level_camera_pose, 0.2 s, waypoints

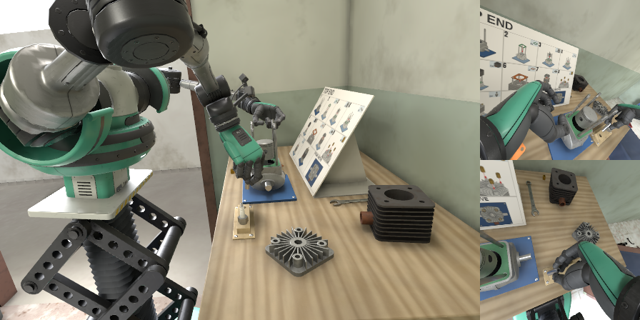R -4 247 638, -12 92 37, 69 35 -63, 6, tips 15 35 125, 24 56 126, 6 56 124, -10 41 63, -22 39 57. L 76 174 893, -16 46 -87, -98 1 18, 13, tips 17 -27 106, 17 -67 108, 6 -44 74, -10 -40 66, -22 -39 59. Base. Camera 347, -3 30 95, 100 9 0
R499562410488592537569535437006t500500500i500500500m500500500r500500500l500500500 L519543473484546413402501518013t500500500i500500500m500500500r500500500l500500500 B500500500

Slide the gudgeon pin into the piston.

R501561410484585551561549438000t501502499i499497499r500500501l500500501 L519543473484547413402501518013t500501500l500500499
